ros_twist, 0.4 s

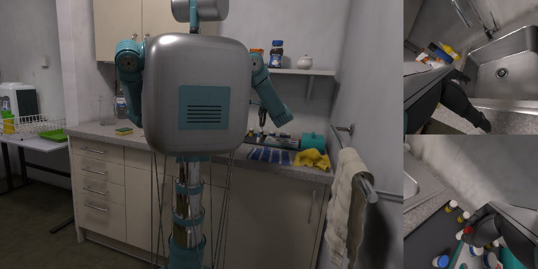R 417 -548 404, -1 0 -100, 79 -61 -1, 13, tips 16 31 124, 22 60 126, 4 59 125. L 408 -39 436, 0 0 -100, -100 0 0, 96, tips 15 12 123, 21 -106 124, 4 -106 125. Base. Camera -947 229 706, 93 -27 -25, -26 -96 5

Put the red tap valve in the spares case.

right_twist: {linear: {x: -0.082, y: -0.123, z: 0.033}, angular: {x: 0.00, y: 0.00, z: 0.00}}
right_gripper: {position: 0.000}
right_thumb: {thumb_x: 0.000, thumb_y: 0.000, thumb_z: 0.000}
right_index: {index_x: 0.000, index_y: 0.000, index_z: 0.000}
right_middle: {middle_x: 0.000, middle_y: 0.000, middle_z: 0.000}
left_twist: {linear: {x: 0.000, y: 0.000, z: 0.000}, angular: {x: 0.00, y: 0.00, z: 0.00}}
left_gripper: {position: 0.096}
left_thumb: {thumb_x: 0.000, thumb_y: 0.000, thumb_z: 0.000}
left_index: {index_x: 0.000, index_y: 0.000, index_z: 0.000}
left_middle: {middle_x: 0.000, middle_y: 0.000, middle_z: 0.000}
cmd_vel: {linear: {x: 0.000, y: 0.000}, angular: {z: 0.000}}
